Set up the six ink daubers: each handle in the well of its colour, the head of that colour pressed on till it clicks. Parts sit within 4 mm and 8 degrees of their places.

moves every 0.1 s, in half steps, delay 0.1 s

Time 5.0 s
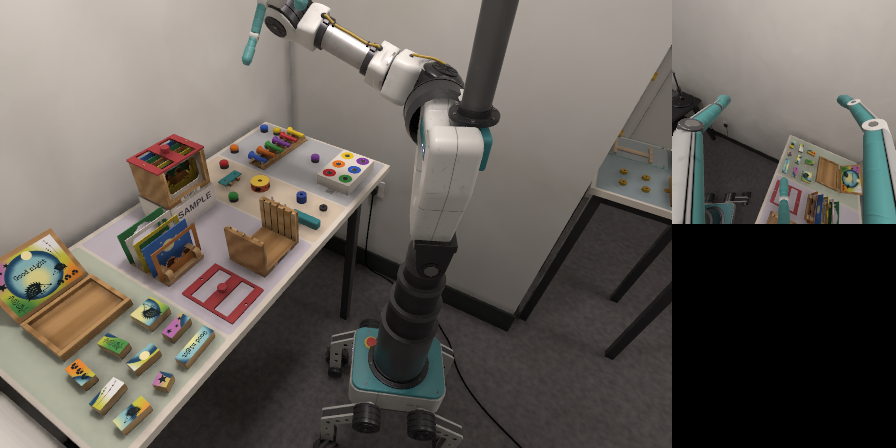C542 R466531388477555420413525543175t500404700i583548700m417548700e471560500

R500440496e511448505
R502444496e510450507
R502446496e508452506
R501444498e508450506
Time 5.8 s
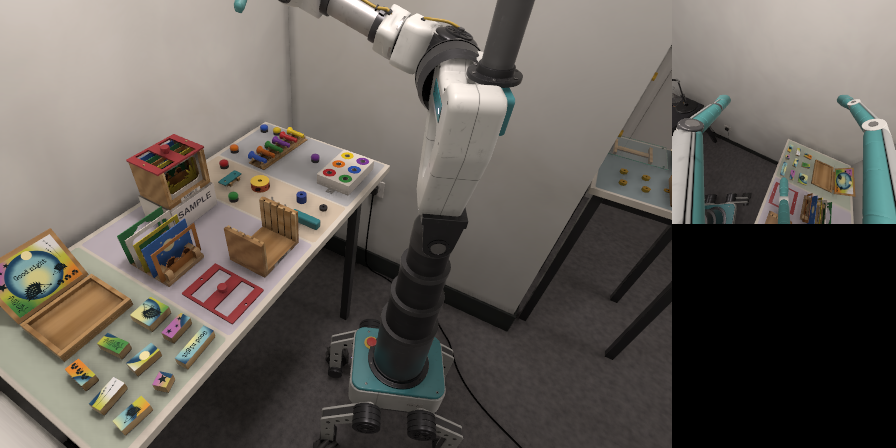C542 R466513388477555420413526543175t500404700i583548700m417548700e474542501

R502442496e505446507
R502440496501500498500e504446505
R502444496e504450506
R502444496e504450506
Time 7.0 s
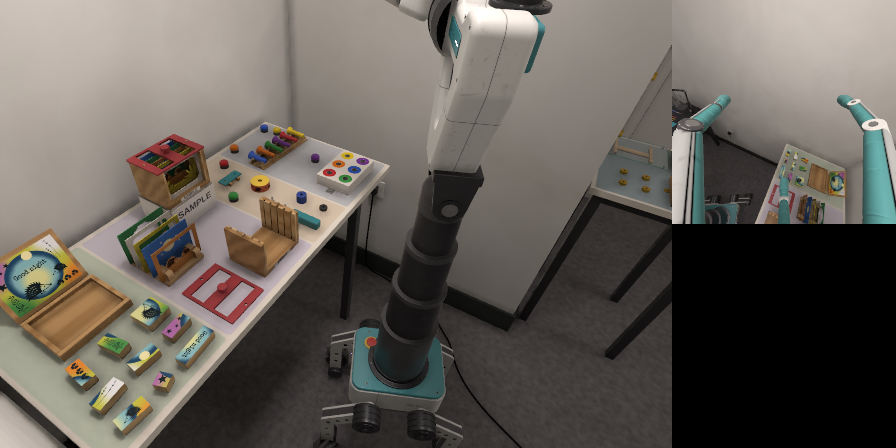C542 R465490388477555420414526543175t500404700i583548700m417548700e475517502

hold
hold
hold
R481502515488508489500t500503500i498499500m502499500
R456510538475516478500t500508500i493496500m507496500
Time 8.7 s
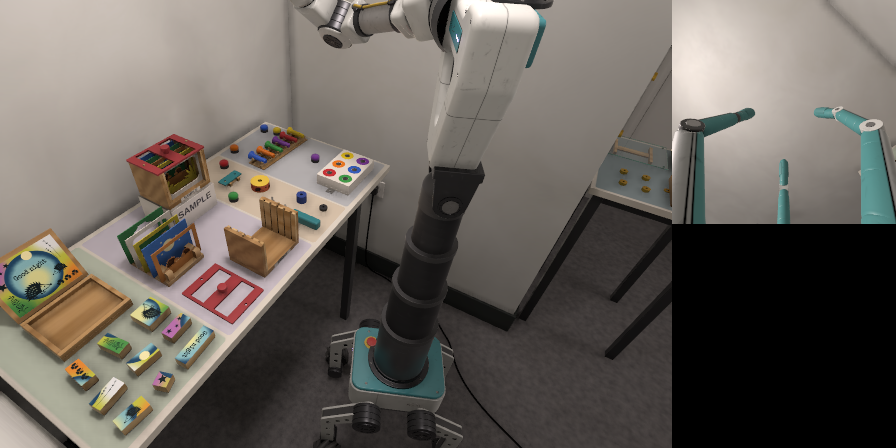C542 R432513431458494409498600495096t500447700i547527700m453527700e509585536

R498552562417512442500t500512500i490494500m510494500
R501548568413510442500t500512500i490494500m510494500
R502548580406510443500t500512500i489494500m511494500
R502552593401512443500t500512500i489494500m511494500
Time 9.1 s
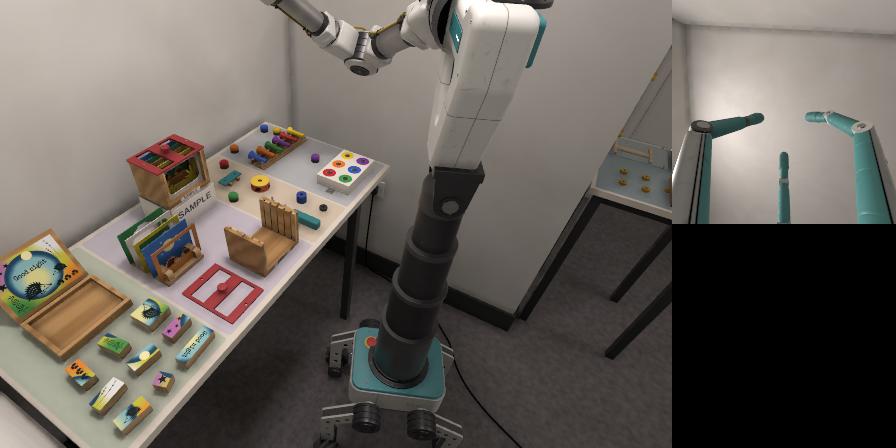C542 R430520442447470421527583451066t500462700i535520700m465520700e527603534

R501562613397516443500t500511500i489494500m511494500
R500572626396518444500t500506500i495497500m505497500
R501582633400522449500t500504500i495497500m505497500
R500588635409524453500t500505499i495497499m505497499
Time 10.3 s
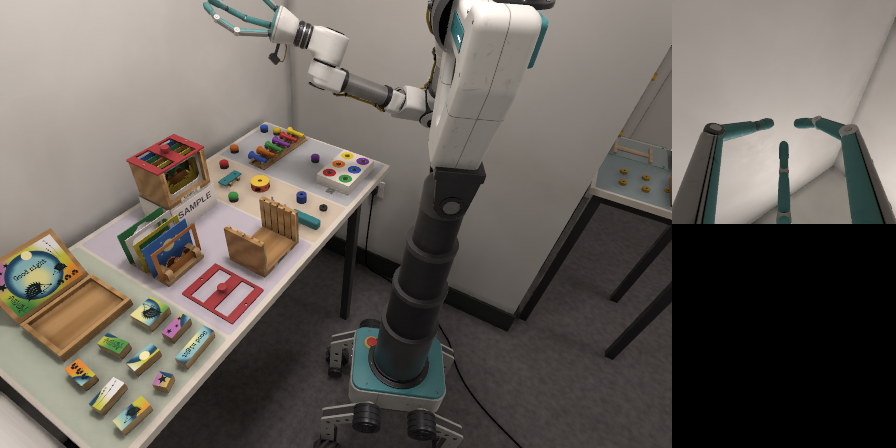C542 R427563510404472506511445417036t500476700i521512699m479512699e577625515

R521618612442528473500e543502482
R524620607442530473500e536500483
R529622605441532474500e530502482
R533622602442532477500
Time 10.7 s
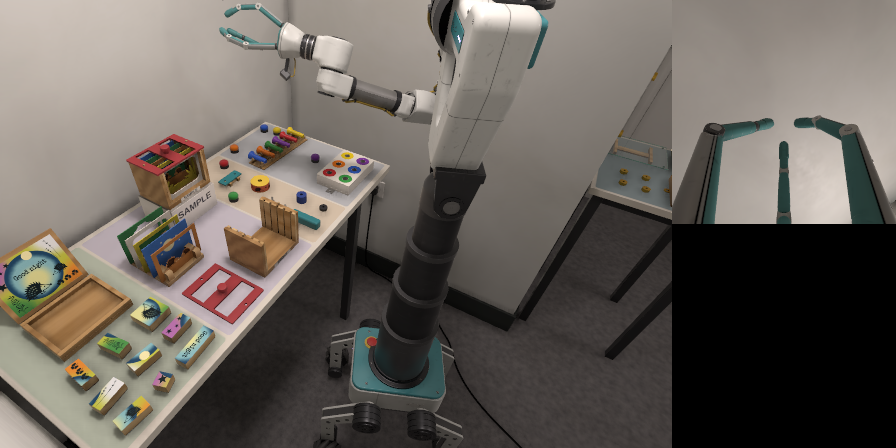C542 R430582527404490524492424436036t500476700i521512699m479512699e582625513

R536626600442534477500
R539626599441536479500
R541626595440538481500
R545628593438542481500
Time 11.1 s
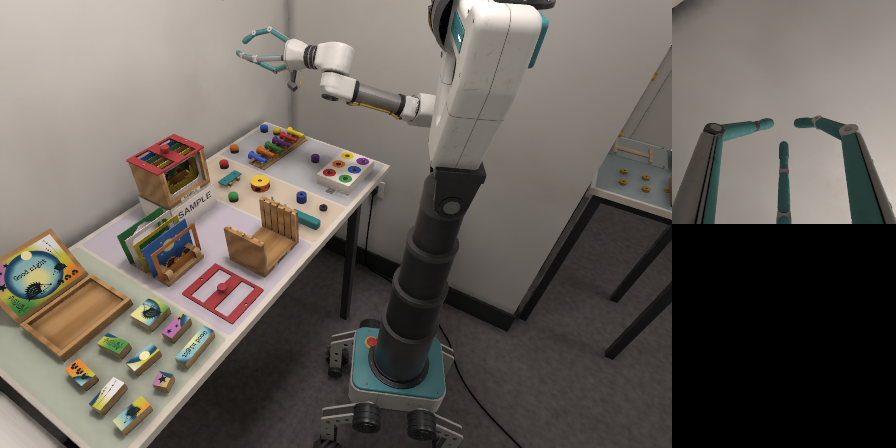C542 R436607548411516542470409471036t500476700i521512699m479512700e585627508

R548628590437544483500e481516481
R552628587434548484500e471518483
R555630585433554486500e458520481
R556630583430560487500
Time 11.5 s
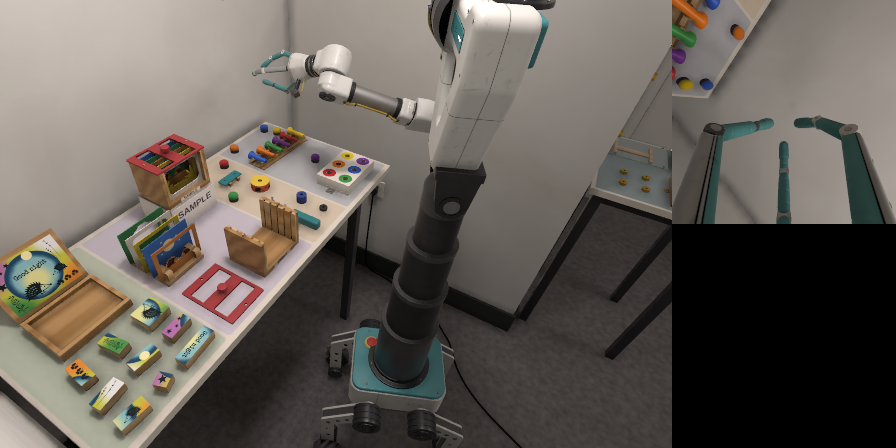C542 R445630564425540553460409513036t500476700i521512699m479512699e581630504

R558628579425568488500
R558624575420574490500
R553612563419578492500
R546596551422580494500
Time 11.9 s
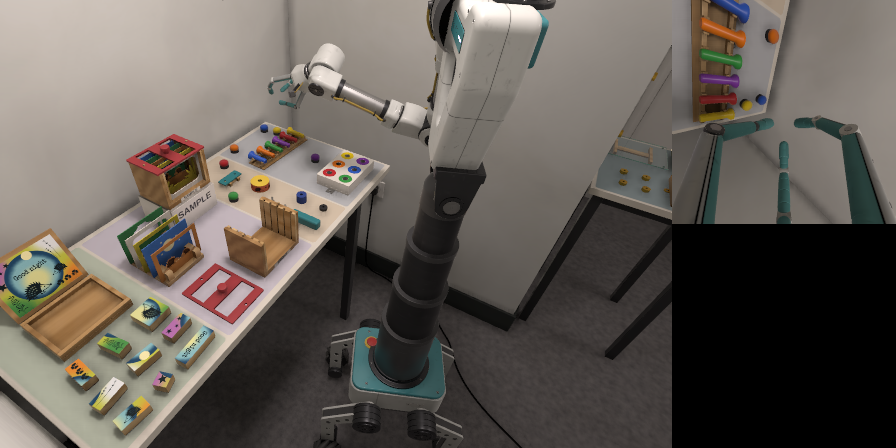C542 R455653577449567553470428562036t500476700i521512699m479512700e567634500

R535572536433574495500e381498504
R527550523445562494500
R517526511464542495500
hold
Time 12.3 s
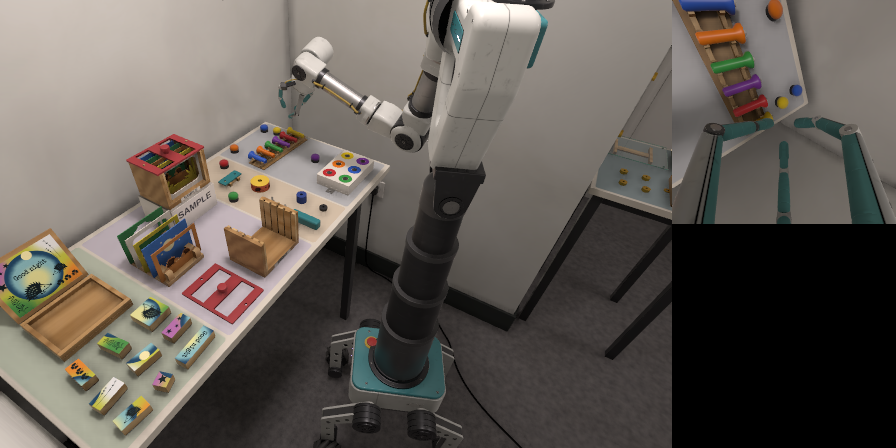C542 R462666583470587540499458591036t500475700i521512699m479512700e550634500

hold
hold
R503496499
hold
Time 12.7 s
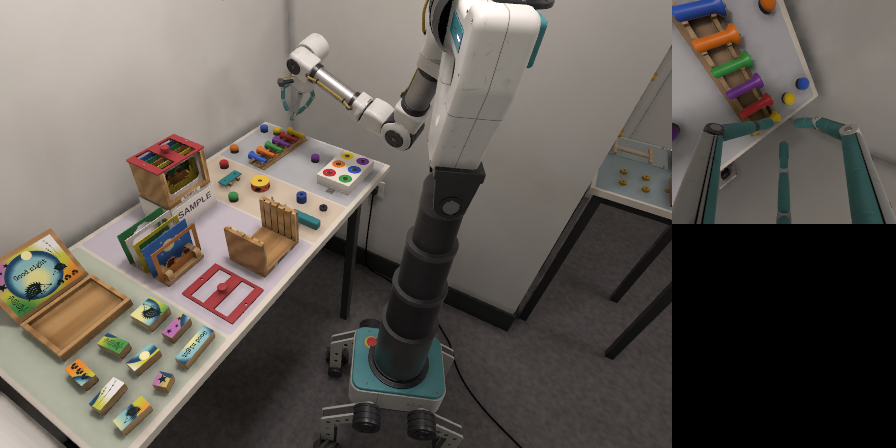C542 R463668583473589537504462593036t500476700i521512699m479512700e548634500

hold
hold
R502494496
R503492495
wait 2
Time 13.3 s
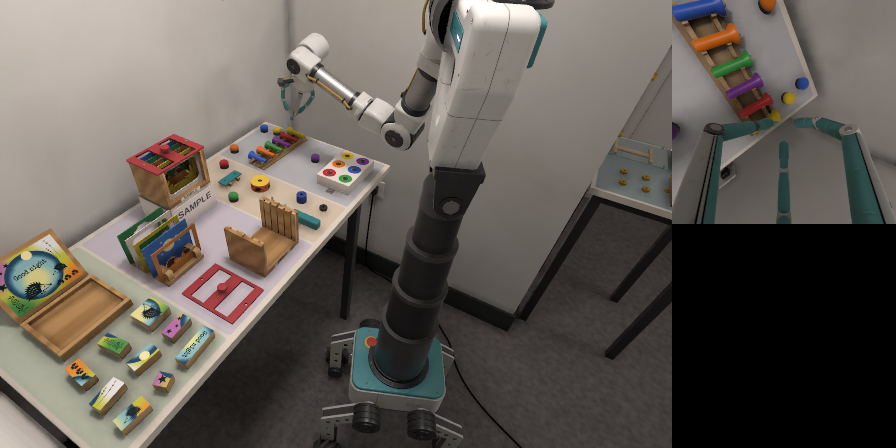C542 R463667583473589538504462592036t500476700i521512699m479512700e548634500

hold
R503500499496506500500
R504502502491512500500
R504502502489514499500
R504502500491510500500
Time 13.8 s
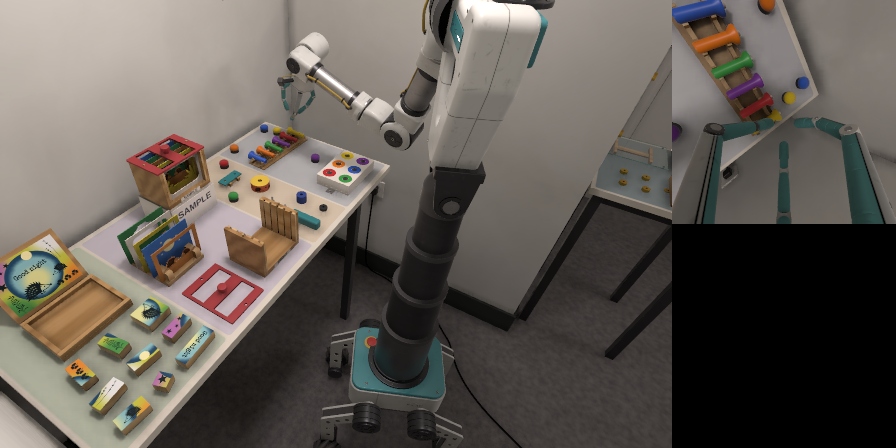C542 R463667583475590536507465593036t500476700i521512699m479512700e546633500

hold
hold
hold
hold
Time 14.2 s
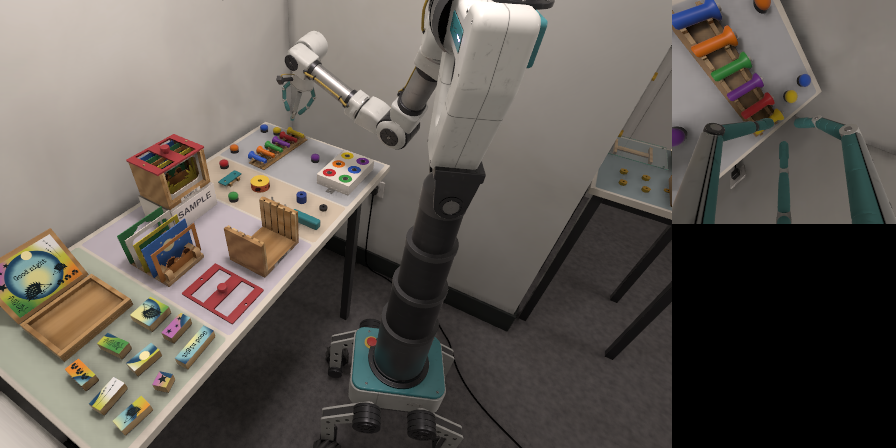C542 R464668583476591534510468594036t500476700i521512699m479512700e545633500

R501496498
hold
R499500502497502496500
R494510508490502493500
R486518515482500486500
R477524522476500481500
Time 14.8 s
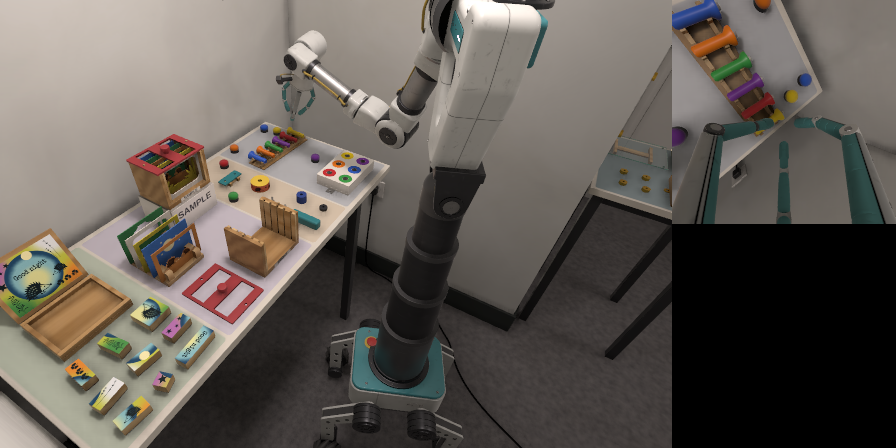C542 R463669584478592532510470595036t500475700i521512699m479512700e542631503

R476520524470500476500
R476514524469500473500
R480506521467500472500
R485504517468500475500
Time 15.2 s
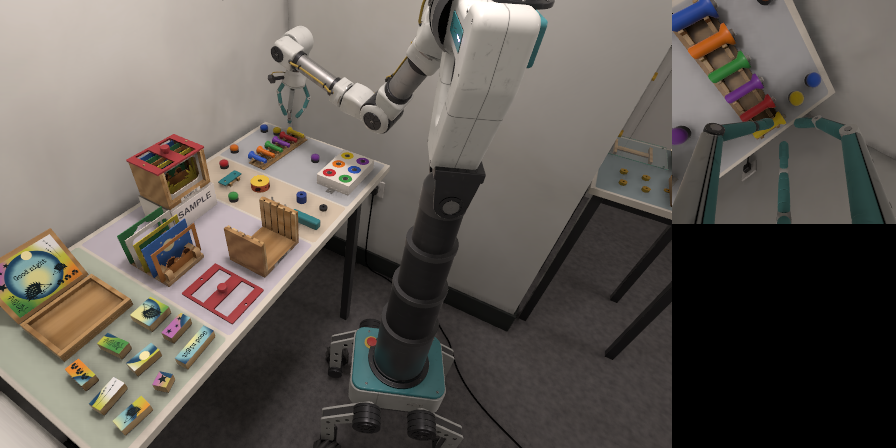C542 R460674587491598516507484599036t500475700i521512699m479512700e528622513

R489506512471500478500
R494514508475500483500
R498520504480500485500
R499526502486500488500
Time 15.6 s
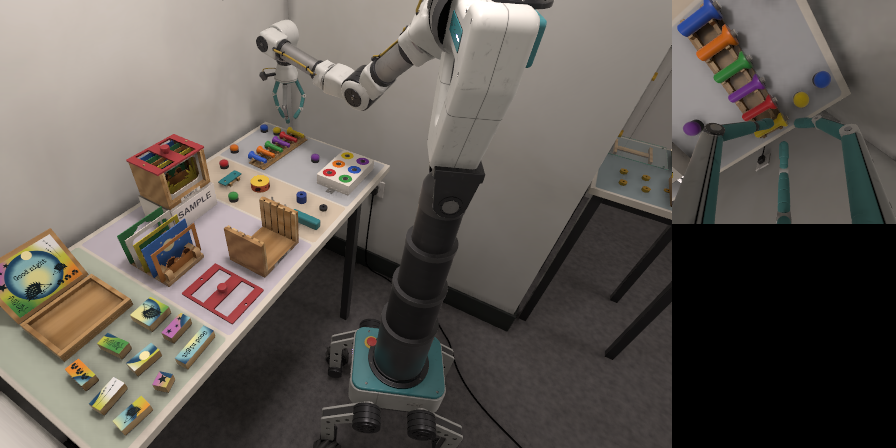C542 R458676588504600500506500600036t500476700i521512699m479512700e517610520

R500524500
R501520498496500495500
R502512496
R504506497
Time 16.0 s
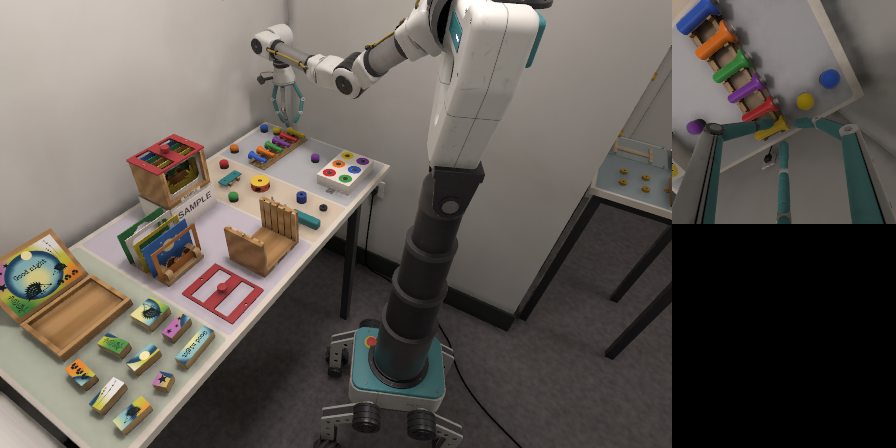C542 R458680588508600495506505600036t500476700i521512699m479512700e513606522

R502502496
hold
hold
hold
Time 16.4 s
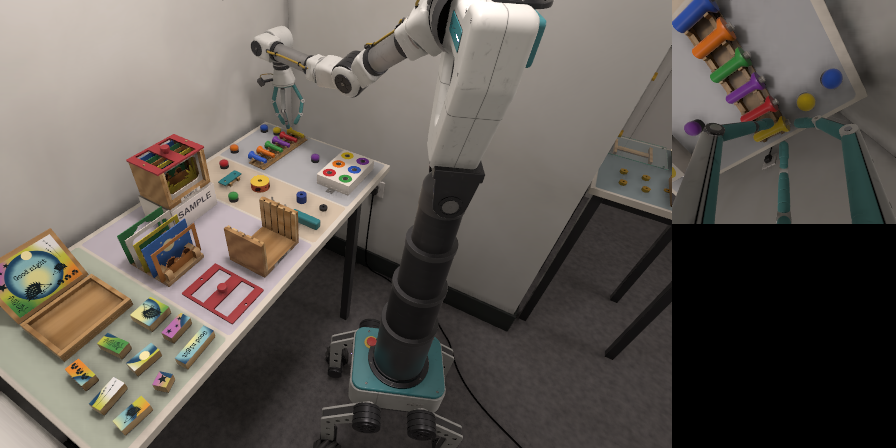C542 R458681588509599494506505600036t500476700i521512699m479512700e513606522

hold
hold
R503496495
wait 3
R502506496498498499500
R501518498
R501528498
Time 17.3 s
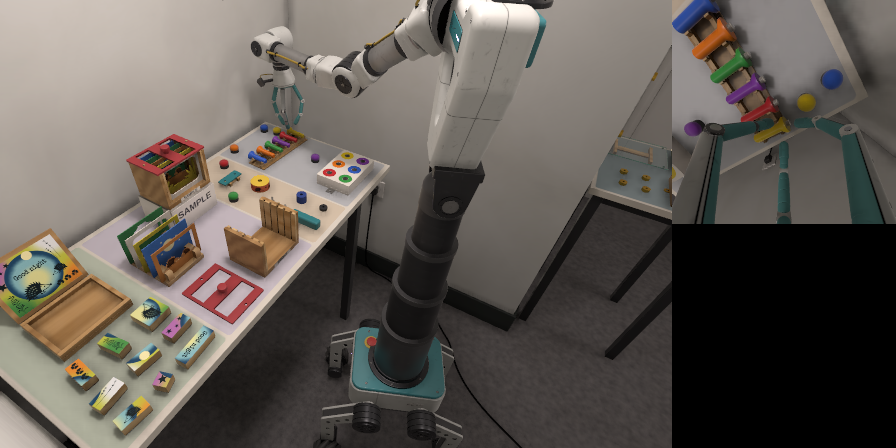C542 R458682588509599494506506600036t500476700i521512699m479512700e512605522

R501530498
R502526496
R503518495
R503510495
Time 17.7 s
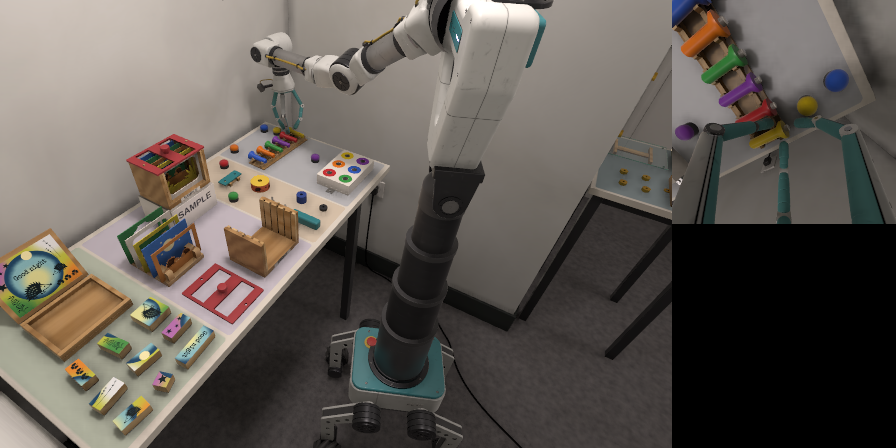C542 R458687588509599493505506600036t500476700i521512699m479512700e511604522

hold
hold
hold
hold
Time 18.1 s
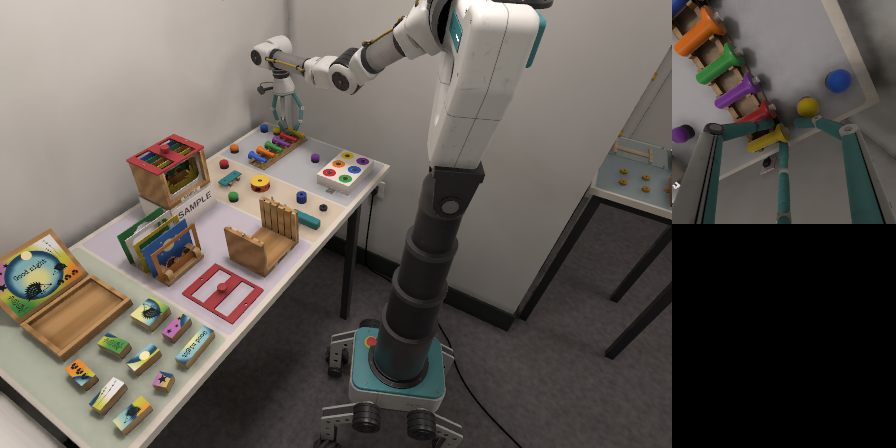C542 R458688588509599494505506600036t500476700i521512699m479512700e511604522

Rt500505500i496498500m504498500
hold
Rt500505500i496498500m504498500
Rt500505500i496498500m504498500
Rt500505500i496498500m504497500
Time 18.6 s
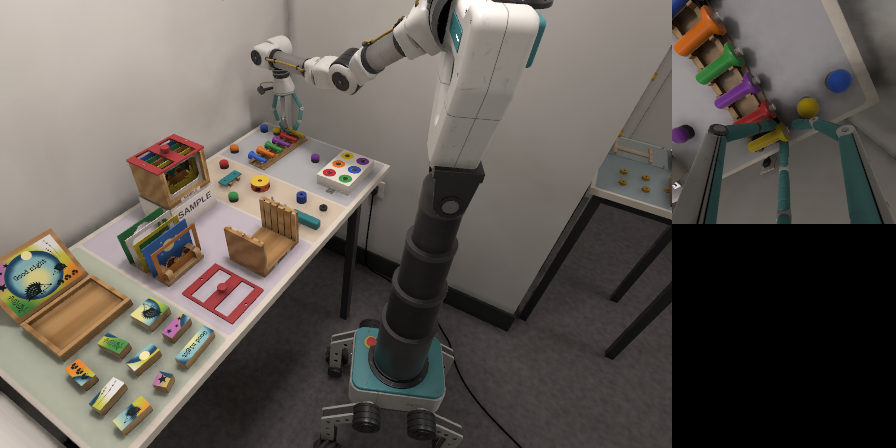C542 R458688588509599494505506600025t500482700i516510699m483510700e511604522

Rt500505500i496498500m504497500
Rt500501500i500499500m500499500
Rt500508497i491494496m510494496
Rt500515494i481489492m520488492
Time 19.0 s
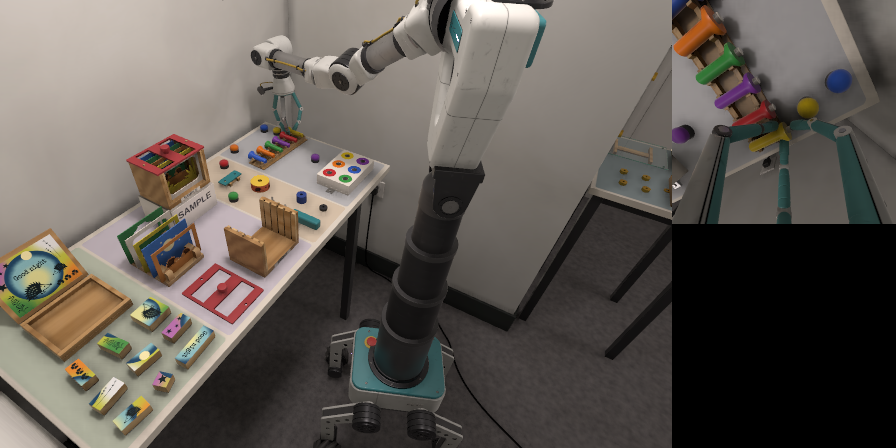C542 R458688588509599494505506600021t500484700i515509699m485509700e511604522

Rt500521491i474485488m527484487
R504494497501500503500t500520492m526485488
R505490496504500505500t500518493
R505486496506500510500
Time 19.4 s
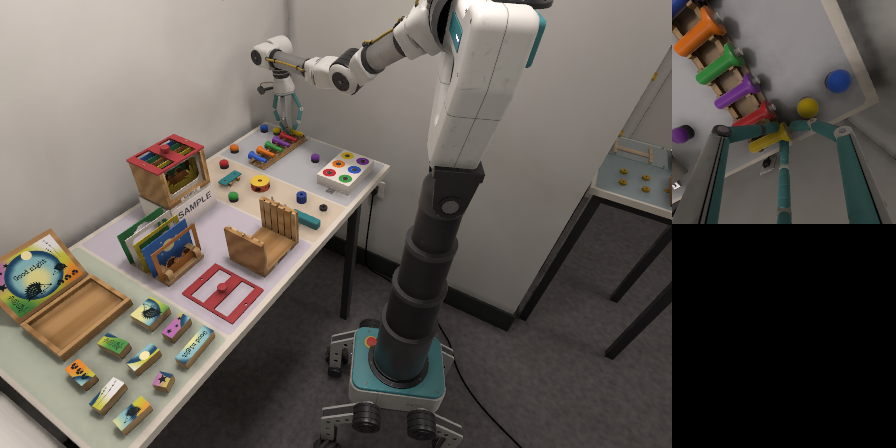C542 R458688588508599494505506600018t500487698i514509699m486509699e512605522

R506480492509498514500
R509474491513498518500
R510472489516498522500
R512472486519498523500
